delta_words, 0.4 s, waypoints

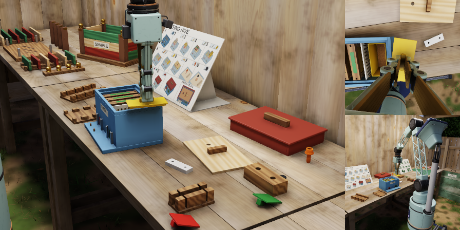R -80 445 1308, 1 100 -2, 24 -2 -97, 11. Base. Camera 634, 0 37 93, 100 0 0

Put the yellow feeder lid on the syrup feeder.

R left 43 down 2 away 66 tipaway 1 ccw 9 tipleft 1 close 3 B500500500
